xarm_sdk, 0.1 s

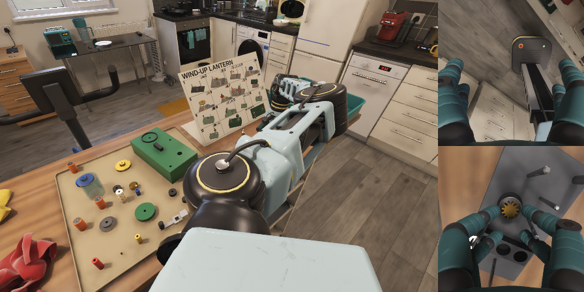R -61 -724 52, 9 12 -99, 82 -57 0, 24, tips 19 -20 131, 19 20 131, -19 19 131, -19 -19 131. L 327 226 282, 0 0 -100, 0 -100 0, 112, tips 19 66 131, 19 -66 131, -19 -66 131, -19 66 131. Base. Head -83 41. Camera 61 -85 565, 9 -75 -66, -99 -12 0
right.set_servo_cartesian([-60.6, -723.8, 52.1, 180.0, -8.6, 55.0])
right.set_gripper_position(185)
right.move_thumb(18.5, -20.3, 131.2)
right.move_index(18.6, 20.2, 130.9)
right.move_middle(-18.6, 19.2, 130.6)
right.move_ring(-18.6, -19.0, 130.6)
left.set_servo_cartesian([327.5, 226.2, 281.5, -180.0, 0.0, 0.0])
left.set_gripper_position(850)
left.move_thumb(18.6, 66.1, 131.0)
left.move_index(18.6, -66.1, 131.0)
left.move_middle(-18.6, -66.1, 131.0)
left.move_ring(-18.6, 66.1, 131.0)
base.move(0.0, 0.0, 0.0)
head.move(-83.0, 41.2)

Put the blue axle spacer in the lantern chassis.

right.set_servo_cartesian([-56.6, -723.4, 85.1, 180.0, -8.6, 57.0])
right.set_gripper_position(198)
right.move_thumb(18.5, -21.0, 131.3)
right.move_index(18.6, 21.2, 131.1)
right.move_middle(-18.6, 21.2, 130.6)
right.move_ring(-18.6, -20.4, 130.7)
left.set_servo_cartesian([327.3, 226.1, 281.6, -180.0, 0.0, 0.1])
base.move(-0.2, -0.1, 0.0)
